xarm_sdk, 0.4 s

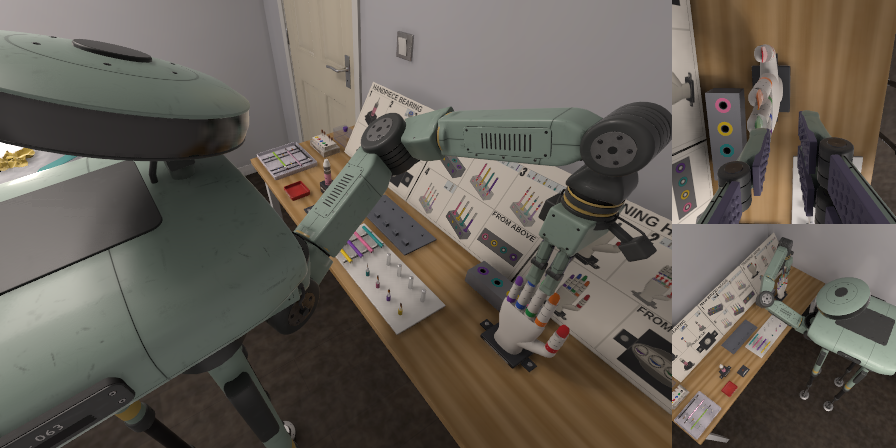R 584 -287 275, 0 0 -100, -99 11 0, 20. Base. Camera 123 -383 723, 40 63 -67, 81 -58 -7
arm.set_servo_cartesian([584.3, -287.1, 274.8, -179.9, 0.1, -96.0])
arm.set_gripper_position(142)
base.move(0.0, 0.0, 0.0)

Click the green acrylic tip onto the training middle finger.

arm.set_servo_cartesian([525.2, -293.5, 275.4, -179.9, 0.1, -96.1])
base.move(0.1, 0.0, 0.0)
